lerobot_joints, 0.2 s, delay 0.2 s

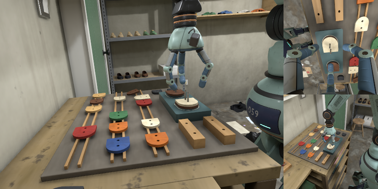R joints -6 7 128 1 37 42, 343 44 109, 0 2 -100, 80 -60 -2, 72, tips 0 -44 147, 38 22 147, -38 22 147. Torso joints 274. Base. Camera 525 537 229, -10 -96 -28, -99 12 -7
{"j1.pos": -6.2, "j2.pos": 7.0, "j3.pos": 127.7, "j4.pos": 0.8, "j5.pos": 37.5, "j6.pos": 42.3, "grip.pos": 50, "thumb_x.pos": 0.0, "thumb_y.pos": -43.7, "thumb_z.pos": 146.8, "index_x.pos": 38.1, "index_y.pos": 21.7, "index_z.pos": 146.7, "middle_x.pos": -38.1, "middle_y.pos": 21.6, "middle_z.pos": 146.5, "t1.pos": 274.1, "forward.pos": 0.0, "left.pos": 0.0, "turn_left.pos": 0.0}

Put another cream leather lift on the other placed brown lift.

{"j1.pos": 2.9, "j2.pos": 9.8, "j3.pos": 119.9, "j4.pos": 1.2, "j5.pos": 42.7, "j6.pos": 26.3, "grip.pos": 50, "thumb_x.pos": 0.0, "thumb_y.pos": -44.3, "thumb_z.pos": 146.9, "index_x.pos": 38.8, "index_y.pos": 22.1, "index_z.pos": 146.8, "middle_x.pos": -38.5, "middle_y.pos": 21.8, "middle_z.pos": 146.6, "t1.pos": 274.1, "forward.pos": 0.0, "left.pos": 0.1, "turn_left.pos": 0.0}
